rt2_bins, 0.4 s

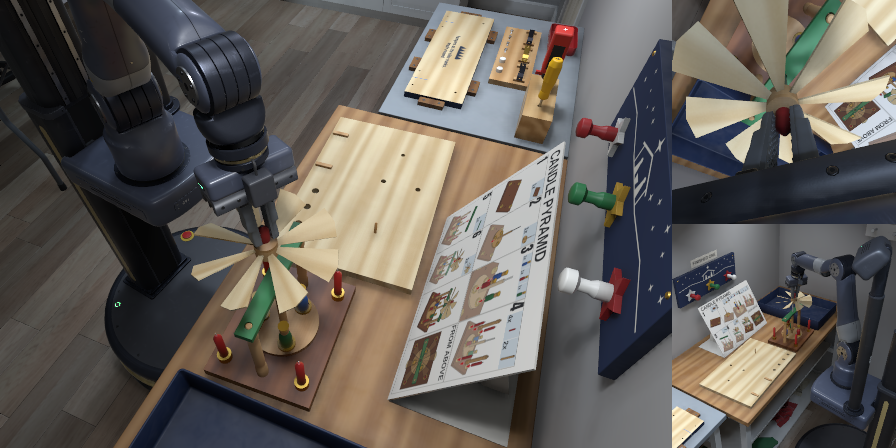R 524 -169 284, 15 -8 -99, 42 91 0, 15. Base. Camera 811 -456 774, -33 55 -77, 86 51 0

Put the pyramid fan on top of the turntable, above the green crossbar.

0 131 130 121 128 128 128 235 128 128 128
